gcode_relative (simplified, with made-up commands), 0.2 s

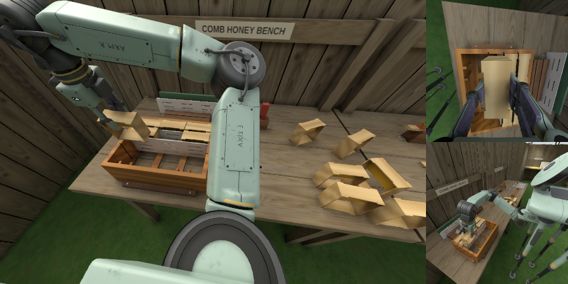R 533 352 236, 20 0 -98, 98 0 20, 39. Base. Head 8 49. Camera 233 11 519, 65 9 -75, 14 -99 0

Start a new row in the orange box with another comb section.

G91 G1 X-0.5 Y1.2 Z-29.8 A0.0 B0.0 C0.0 S35.3
